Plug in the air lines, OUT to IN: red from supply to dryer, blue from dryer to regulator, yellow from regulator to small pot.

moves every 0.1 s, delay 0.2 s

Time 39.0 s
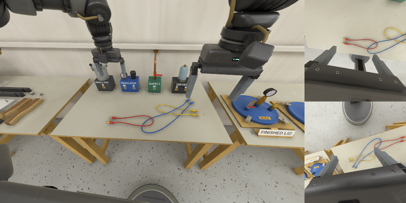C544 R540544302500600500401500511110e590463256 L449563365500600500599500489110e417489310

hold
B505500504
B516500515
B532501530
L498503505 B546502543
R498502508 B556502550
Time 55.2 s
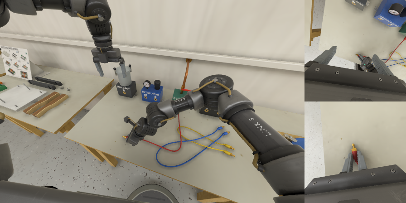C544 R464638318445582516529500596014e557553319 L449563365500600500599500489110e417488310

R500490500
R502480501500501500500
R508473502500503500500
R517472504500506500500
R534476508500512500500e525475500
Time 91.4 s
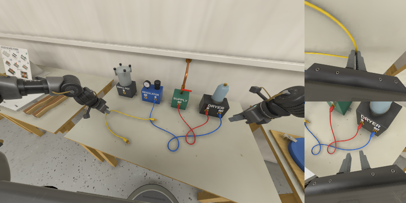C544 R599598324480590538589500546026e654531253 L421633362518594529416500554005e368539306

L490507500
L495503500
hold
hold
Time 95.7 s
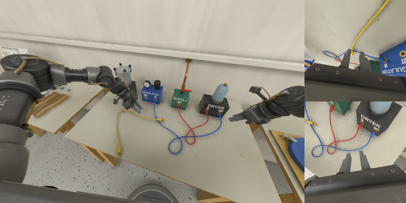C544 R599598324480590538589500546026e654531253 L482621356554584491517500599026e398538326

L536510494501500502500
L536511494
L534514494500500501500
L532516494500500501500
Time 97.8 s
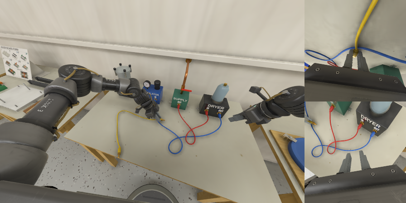C544 R599598324480590538589500546026e654531253 L512637351551585491517500599015e425550334

L478471507500499496500
L465473511500499497500
L453480516500498499500e461483490
L446489519500497500500e462486488
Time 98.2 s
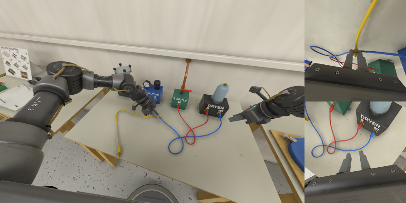C544 R599598324480590538589500546026e654531253 L506628352555583492516499599015e418547333

L443495521499495501500
L442497522499493501500
L448499524500486500500
L455501527500479500500
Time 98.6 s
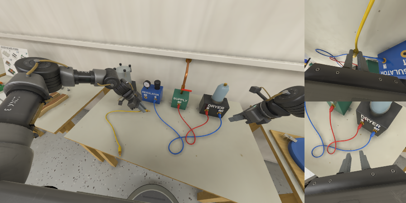C544 R599598324480590538589500546026e654531253 L485624360555583494511500599015e402541328

L471503526500473500500
L486505524500469500500
L499505521501467500500
L506505519501467501500
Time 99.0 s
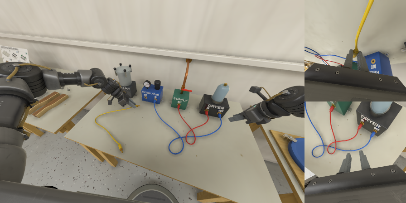C544 R599598324480590538589500546026e654531253 L469625372554583514475500597015e389544322

L510505518500468501500
Re500499500 L513505517500468500500e522503511
L516505517500468500500
L518504515501468500500
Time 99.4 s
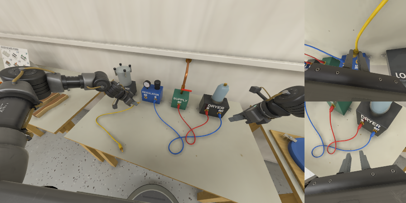C544 R599598324480590538589500546026e654531253 L471627378544583534439500579015e391546323

L519503513501471500500
L518502510500476500500
L516501508500482500500
L511501505500488500500
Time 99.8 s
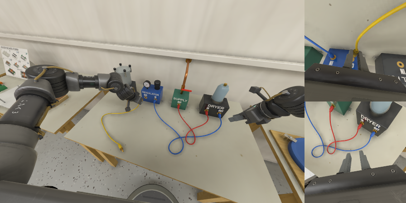C544 R599598324480590538589500546026e654530253 L479628385524583550410500544015e408548330

L506501503500493500500
L502500501500496500500
hold
hold
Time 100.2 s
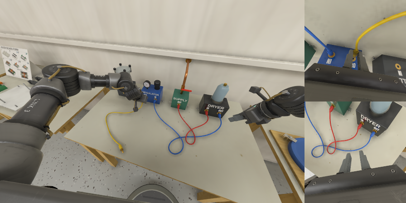C544 R599598324480590538589500546026e654530253 L483629386518583553405500532015e415549332

hold
L502500503
L504501506
L504501507
L503500507
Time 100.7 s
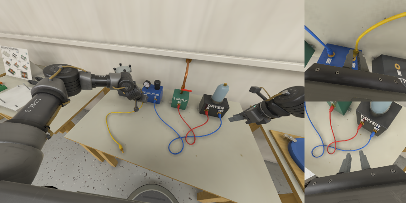C544 R599598324480590538589500546026e654530253 L483629387518583553405500532015e415549332

L502499507
L502499506501500500500
L502500507
L503500508
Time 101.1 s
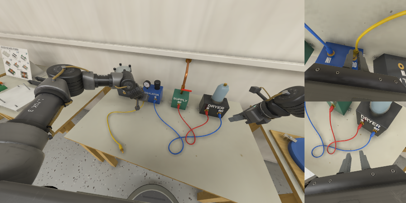C544 R599598324480590538589500546026e654530253 L484629390518583553405500532015e418549333

L504499511501500499500
L504499512502500499500
L504499513
L505499515503499499500
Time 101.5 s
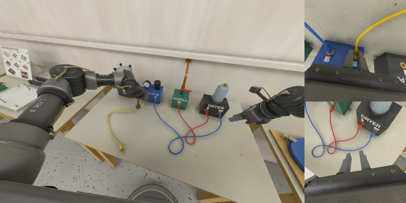C544 R599598324480590538589500546026e654530253 L485629393517583553405499532015e420549333

hold
hold
L503500508502500499500
L502500504501500499500
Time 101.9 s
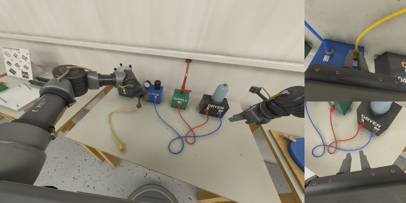C543 R599597324480590539589500546026e654531254 L486629395517583553405499532015e422550334

R501501502 L501500500
R501501501 L500500498
L499500497
R500500500 L500500497500501500500
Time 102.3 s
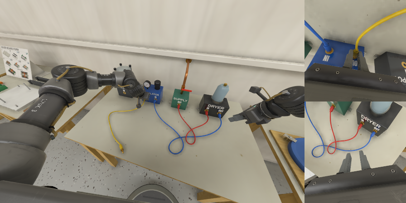C544 R599598324480590538589500546026e654530253 L485629393517583554405499531015e420550333

hold
R499499500 L500500497
hold
L500500498499500500516
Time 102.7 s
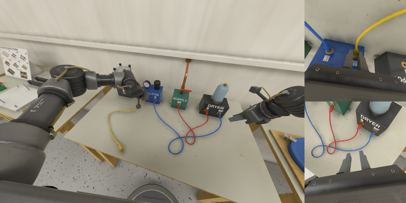C544 R599598324480590538589500546026e654530253 L485629393517582554405499531015e420550333

hold
L500500499
hold
R500500499 L500500501500501500500
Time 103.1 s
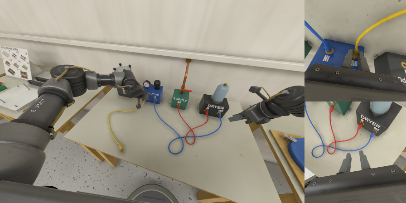C544 R599598324480590538589500546026e654530253 L485629393517583554405500531026e420550333

hold
L499496498e499494501
L498489492
L496480485500502500500
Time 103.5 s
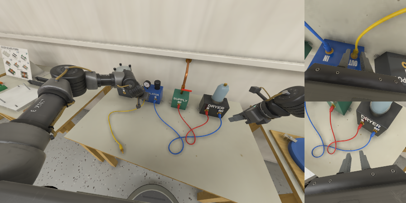C544 R599598324480590538589500546026e654530253 L485629393517583553405500532031e420549333

L492476478500504500500
L489476473500510500500
L486479467500519499500
L483485463500528499500
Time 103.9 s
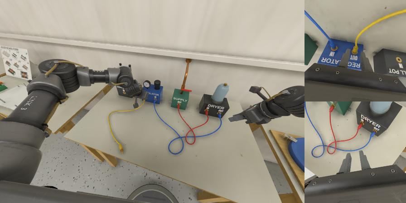C544 R599598324480590538589500546026e654530253 L482620385521583552408499538031e412542331

L481490460500535500500
L480494459500539500500
R500500500 L481496458500540499500e454498474
L481498457499540499500e460498475
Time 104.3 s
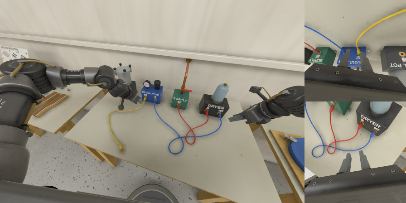C544 R599598324480590538589500546026e654530253 L476615371539582541428499570031e396541325

L481498457500541499500e468499478
L480500457500541499500e476500482
L480502457499541499500e485497488
L480504457499541499500e493497493
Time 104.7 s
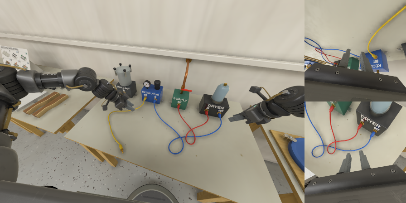C544 R599598324480590538589500546026e654531253 L469614354555582515475499597031e379541315

L480505457499541499500e499493498
L480507457499541499500
L481508458499541500500
L481509459499539500500
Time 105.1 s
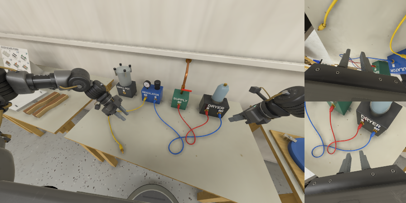C544 R599598324480590538589500546026e654531253 L460616337555581482531500595031e375539311

L483509463499536500500
L485508468499531500500
L488507476499525500500
L491505483499517500500
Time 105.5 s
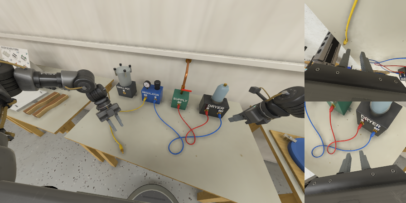C544 R599598324480590538589500546026e654531253 L453620321539581456574500567031e379536314

L495503489499511500500
L497501495500505500500
L499501498500502500500
hold
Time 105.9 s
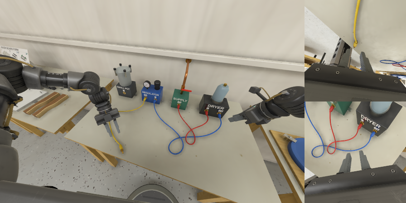C544 R599598324480590538589500546026e654531253 L450622315529580448587500549031e384534318

hold
hold
L504506495
L509513489499499499500
L512521484497499498500
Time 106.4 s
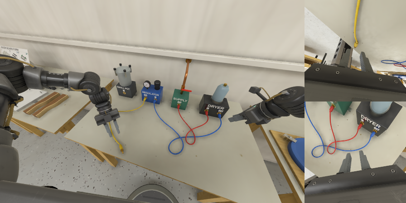C544 R599598324480590538589500546026e654531253 L450622314528580448587500548031e384534318

L511526483497499498500
L510527484498499498500e506519504
L508524487e504515504
L505518491
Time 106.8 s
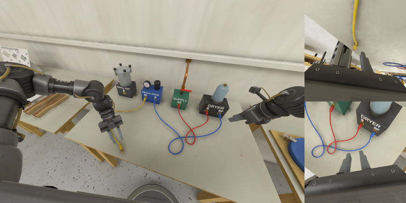C544 R599598324480590538589500546026e654531253 L455631308531578445587500549031e385541319

L504513494
L502507496
L501504498
hold
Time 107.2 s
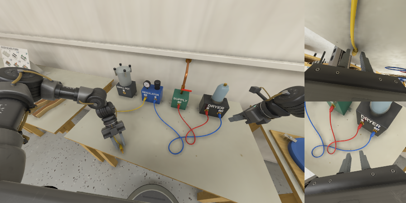C544 R599598324480590538589500546026e654530253 L457638305532578445587500550031e387547321

hold
L500500500500500500469
hold
hold
hold
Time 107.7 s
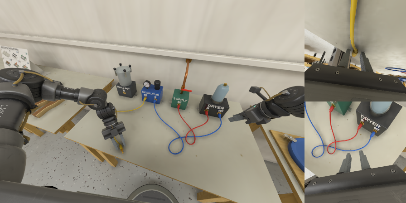C544 R599598324480590538589500546026e654530253 L457638304532578445587500550027e387547321

hold
hold
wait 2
L499490500
L499480502500499500500
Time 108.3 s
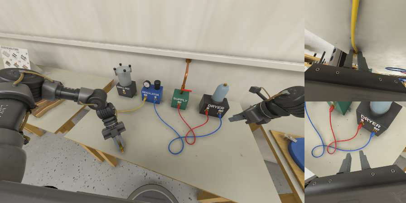C544 R599598324480590538589500546026e654530253 L457638304532578445587500550015e387547321

L498473507500495500500
L497472513499491500500
L494476525499483500500
L491483537500474500500
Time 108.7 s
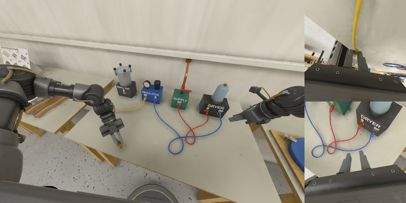C544 R599598324480590538589500546026e654530253 L456629307535577447583500555015e383542318

L488490546500468500500
L487493549500466499500
L486495551500464500500
L486496551500465500500
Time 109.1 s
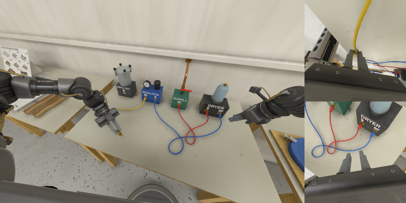C544 R599598324480590538589500546026e654530253 L453624322551577462559500580015e374541311

L486496551501465500500e482504483
L485497551501464500500
L486499551501464500500
L486501551500464500500
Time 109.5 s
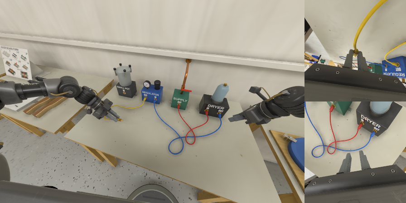C544 R599598324480590538589500546026e654531253 L447622342563577491514501599015e366545303

L487501552500464500500
L488502552501464500500
L490504552501465500500
L492506552501465500500e513505515
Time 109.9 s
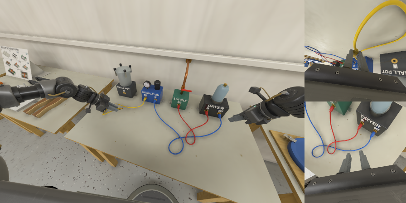C544 R599598324480590538589500546026e654531253 L440623366558577526458501591015e363549301

L494508552501464500500e519505520
L496509552501464500500e524506524
L499509546501468501500
L501510538501474501500
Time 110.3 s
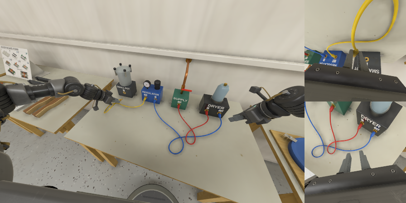C544 R599598324480590538589500546026e654531253 L437625385542576549424501565015e368550306

L502508528501481501500
L502506518500487500500
L501503510500492500500
L501501505500496500500
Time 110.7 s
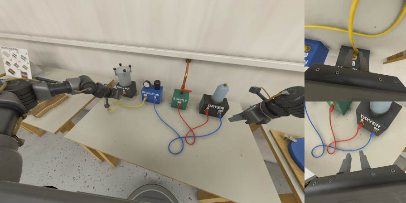C544 R599598324480590538589500546026e654530253 L437628399523576560407501535015e378553315

hold
hold
hold
hold
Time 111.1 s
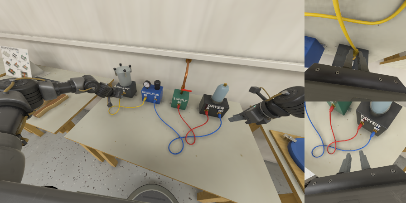C544 R599598324480590538589500546026e654531253 L437629401520576561405501530015e381554317

hold
hold
L502500502500499501500
L503501505
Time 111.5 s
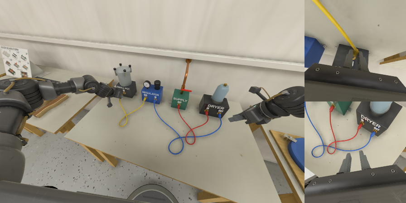C544 R599598324480590538589500546026e654531253 L437629401520576561405501530015e382554317

L504501507500499501500
L503501507
L502500507
L502500507
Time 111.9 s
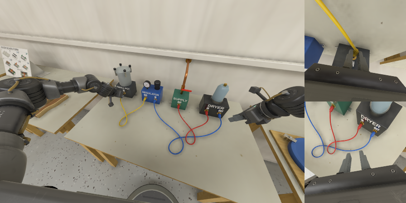C544 R599598324480590538589500546026e654531253 L439629403518577562404500529015e384554319

L502499507
L503499508501500500500
L503499511
L504499513502500499500
